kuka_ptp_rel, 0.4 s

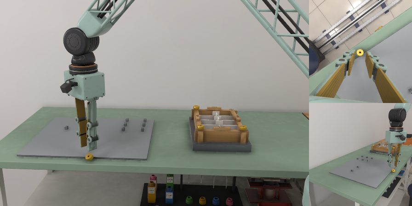R joints -21 38 98 0 44 117, 775 282 70, 0 0 -100, 99 -10 0, 34. Torso joints 22. Base. Camera -93 950 530, 62 -73 -29, -76 -65 0

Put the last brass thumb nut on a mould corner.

PTP_REL {A1 -0.01, A2 0.46, A3 0.28, A4 -0.04, A5 -0.64, A6 0.52}
